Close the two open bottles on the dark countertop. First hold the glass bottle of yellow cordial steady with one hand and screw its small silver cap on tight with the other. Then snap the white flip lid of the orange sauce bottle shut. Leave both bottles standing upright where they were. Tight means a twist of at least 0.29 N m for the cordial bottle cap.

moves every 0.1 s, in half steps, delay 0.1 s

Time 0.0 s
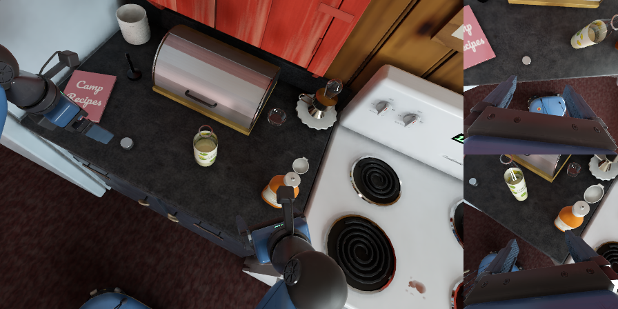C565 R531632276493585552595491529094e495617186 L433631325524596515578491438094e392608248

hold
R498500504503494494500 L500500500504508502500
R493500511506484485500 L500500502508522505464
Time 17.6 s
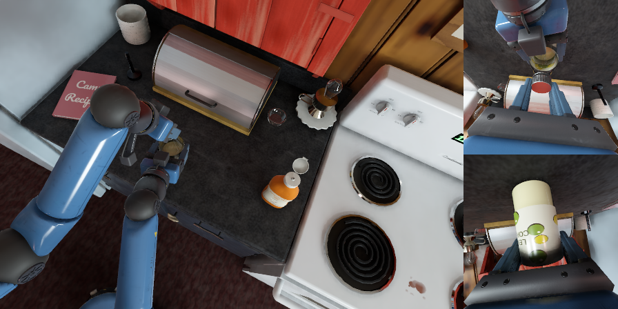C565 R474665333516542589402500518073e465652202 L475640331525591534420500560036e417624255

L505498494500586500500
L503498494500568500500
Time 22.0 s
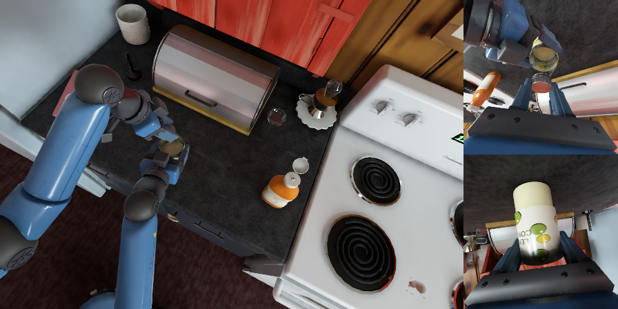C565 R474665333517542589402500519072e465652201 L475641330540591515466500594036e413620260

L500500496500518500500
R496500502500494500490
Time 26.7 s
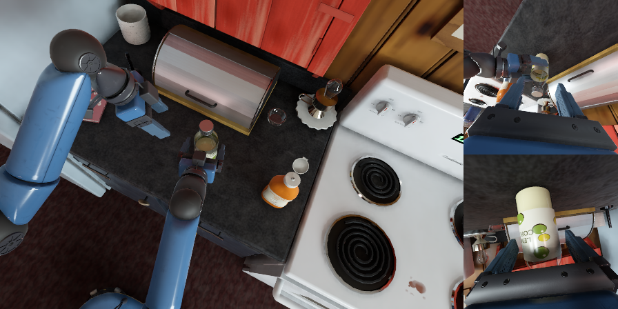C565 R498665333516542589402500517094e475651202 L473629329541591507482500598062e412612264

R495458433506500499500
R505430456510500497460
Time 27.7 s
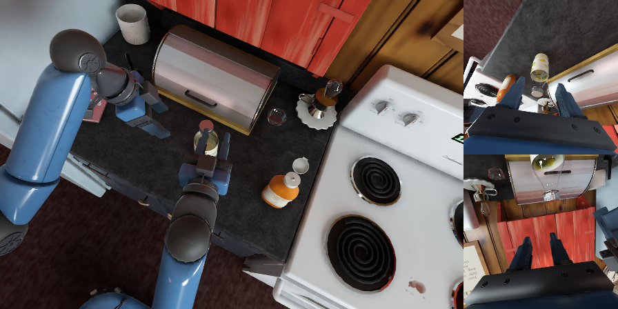C565 R505615317519516597402503518029e479654198 L473628329541591508482500598062e412612264

R531378473517500488500 L516496498504496496500
R534380467515500488500 L535492492511492491490
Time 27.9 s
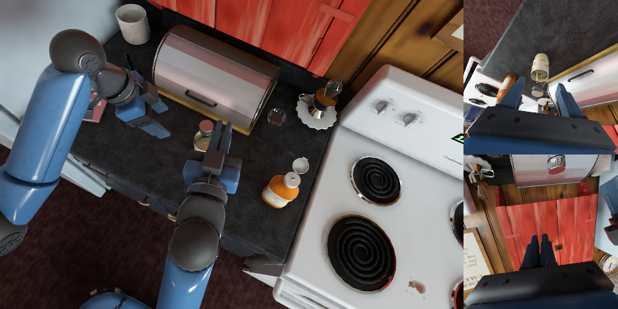C565 R509601314519508598402506519001e482651201 L473628329541591508482500598062e412612264

R542384464514500485500 L566488481518488484500
R550390465508500485500 L596484470523482476500
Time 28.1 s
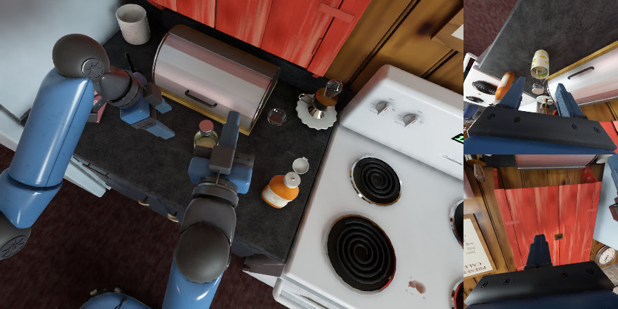C565 R512588311519502598402509519000e485647204 L477628328544589512479497598062e414614262

R567410475498500484500 L611488457523480472500
R586438487488500485500 L612494445521480470500
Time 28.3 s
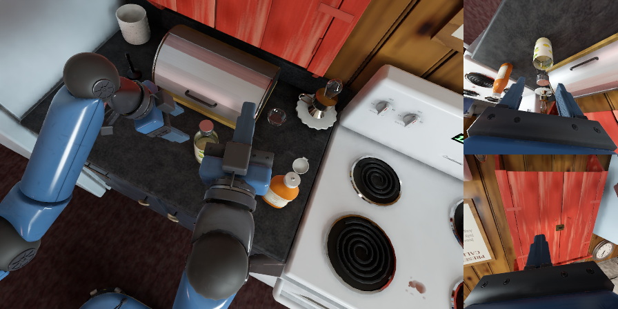C565 R518576307519497598403514519000e490643207 L487626325550584523472491596062e417619257

R598488504477498490500 L607508437515482471500
R601532517466496496500 L600520432509486473500
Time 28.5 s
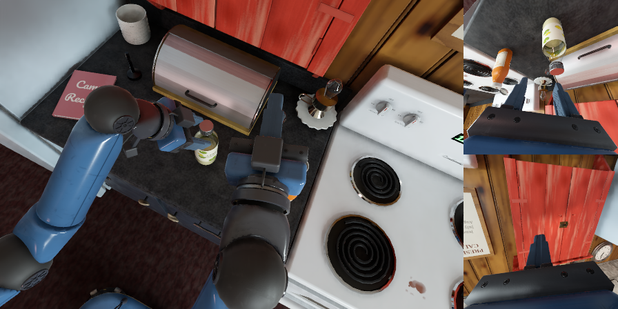C565 R527568306519500598404521519000e497636209 L499625320557575533464487592052e422625250

R594568522462496502500 L590534427505488474500
R582590523461496508500 L580544424502490476500
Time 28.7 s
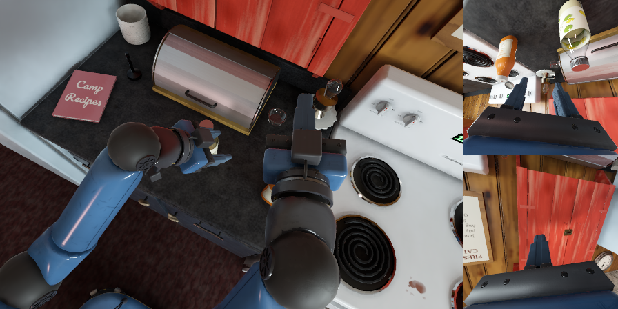C565 R538572308518512598404525514000e504629210 L511628312562568539457488589052e425630243

R571604515463496512500 L573556421500492480500
R564610507464494514500 L565564420498494484500
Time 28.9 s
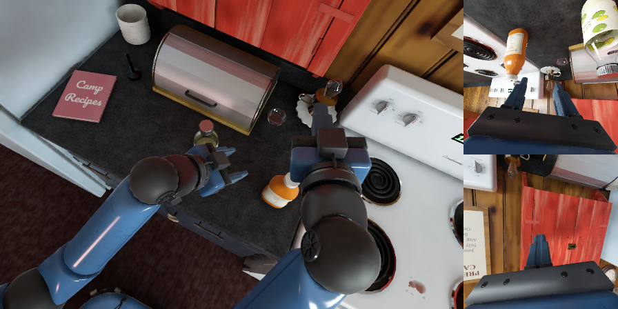C565 R548582310515527595403524509000e509625210 L520633304566562542452491587052e426636236

R554618500464494518500 L554574421497496488500
R545620493466494521500 L546576426497498492500
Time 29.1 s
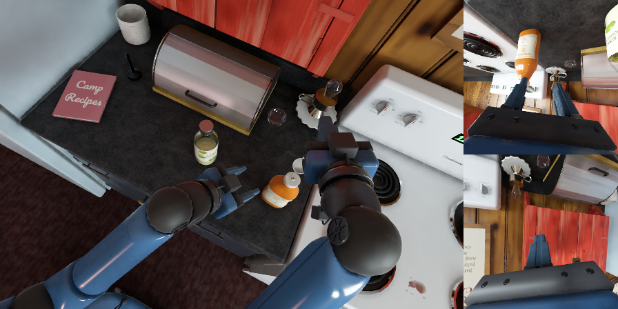C565 R555594311511541591402520504000e513622209 L527640295569558544450495586052e427640229

R536618486468496521500 L532562441496500496500
R528608483472496519500 L520542460496500496500
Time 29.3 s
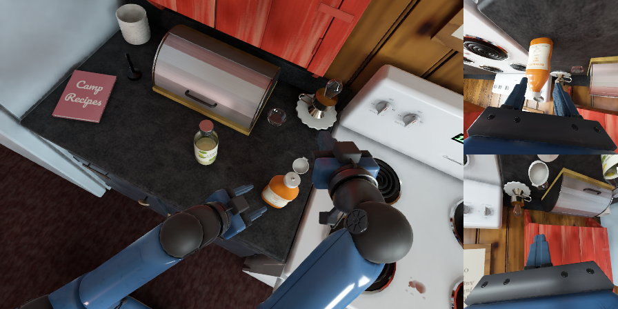C565 R560607311506553585401512499000e516620208 L533648287570556544449498586052e427644224

R518578486480496514500 L508522481
R507546489487498509500 L501506494
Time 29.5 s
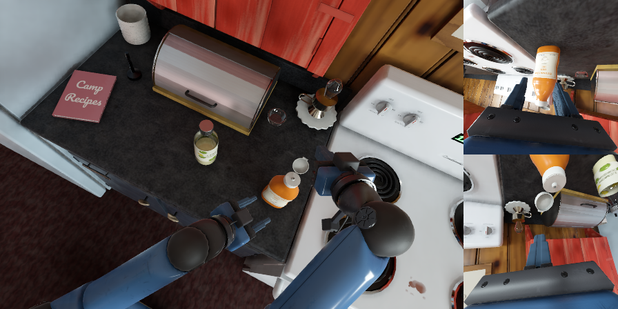C565 R564620309500562578400504497000e518618207 L535653282571556543449500586052e426645221

R503520492
R500504498498500500500 L498498500
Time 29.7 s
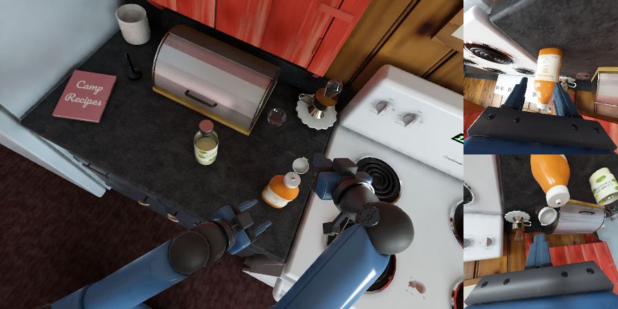C565 R565625308497566575400500495000e519617207 L536654281571556543449500586052e426646220

hold
hold
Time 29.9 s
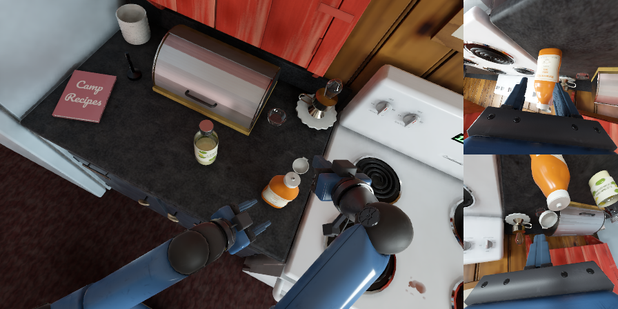C565 R565626308496567575400500495000e519617207 L535654281571556543449500586052e426646220

hold
R509508509 L507504507500500500460
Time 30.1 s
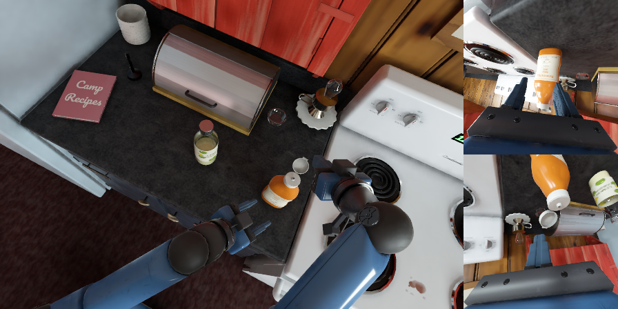C565 R565626308497567575400500495000e519617207 L535654281571556543449500586052e426646220

R518516516498498500500 L517510514500500500460
R520526518 L528516523500500502460
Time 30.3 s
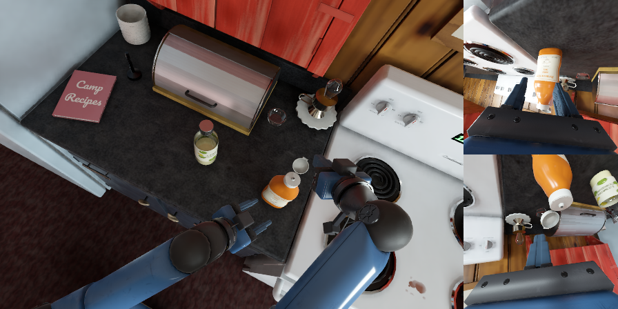C565 R566628309496567574400500495000e520616207 L537655282571556543449500586052e427645221

R514534516500498500500 L535520530
R505538509 L535518530
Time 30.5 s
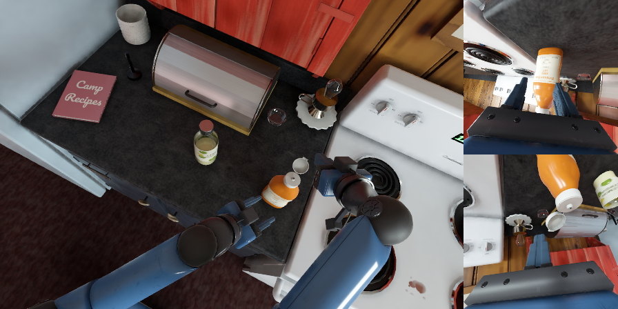C565 R568631311496567574400500494000e521612208 L540657285571556543449500586048e429642222

R500534502 L532516525500502500460
R496524500500500500500 L526510521
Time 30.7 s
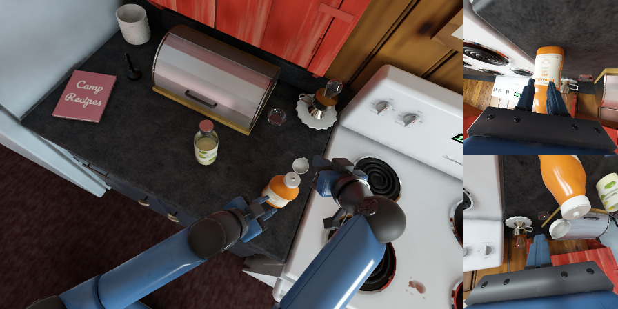C565 R569635312495567574400500494000e521611209 L544659288571556542449500586019e432637225

R496512500 L518504518
R496506500 L513502513
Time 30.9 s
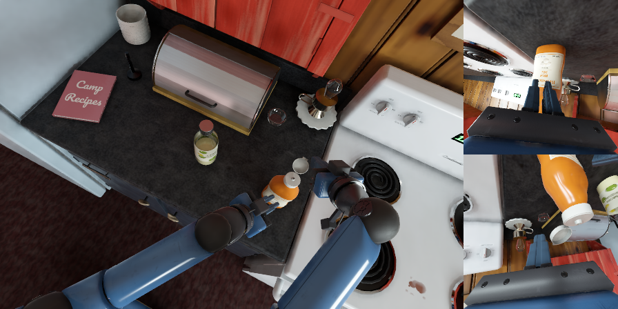C565 R569637312495567574400500493000e521613208 L547660291571556542449500586012e435633227

L511502511
R492500497 L507500507
